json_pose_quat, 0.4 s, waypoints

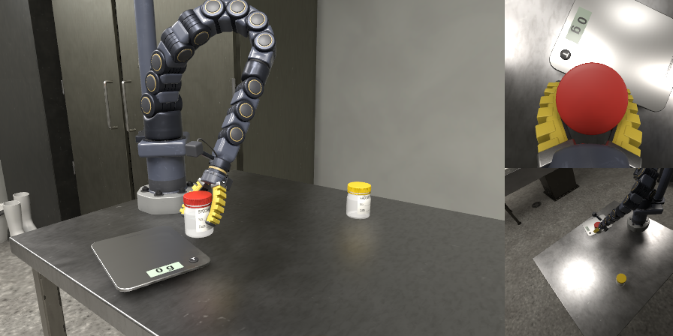R 99 -302 79, -40 -43 -81, -73 68 0, 50. Camera 137 -1011 346, 9 97 -24, 99 -10 -2
{"arm": {"position": [0.099, -0.302, 0.079], "rotation": [0.284, 0.382, -0.871, 0.123], "gripper": 0.050}}

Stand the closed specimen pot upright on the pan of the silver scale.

{"arm": {"position": [0.010, -0.312, 0.076], "rotation": [0.301, 0.246, -0.918, 0.079], "gripper": 0.043}}
